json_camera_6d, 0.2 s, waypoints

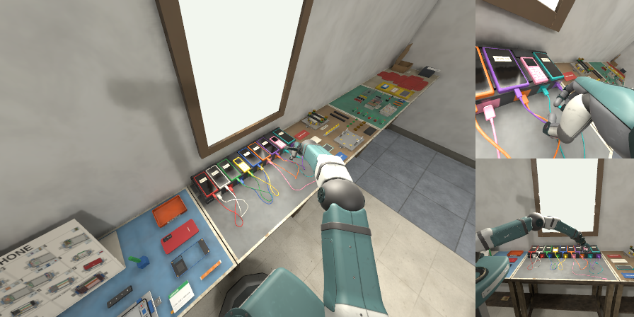R 325 -16 960, -15 58 80, 40 -71 58, 8, tips 17 30 106, 18 63 108, 6 43 74. Base. Head 52 50. Camera 825, 0 -64 -77
{"arm": {"position": [0.325, -0.016, 0.960], "rotation": [-0.903, -0.411, 0.122, 0.400, -0.706, 0.585], "gripper": 0.008, "thumb": [0.017, 0.030, 0.106], "index": [0.018, 0.063, 0.108], "middle": [0.006, 0.043, 0.074]}, "base": [0.000, 0.000, 0.000], "head": [0.908, 0.873]}

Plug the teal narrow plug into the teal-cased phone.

{"arm": {"position": [0.325, -0.016, 0.960], "rotation": [-0.903, -0.412, 0.119, 0.399, -0.705, 0.587], "gripper": 0.008, "thumb": [0.018, 0.030, 0.106], "index": [0.018, 0.063, 0.108], "middle": [0.006, 0.043, 0.075]}, "base": [0.052, 0.000, 0.002], "head": [0.905, 0.872]}
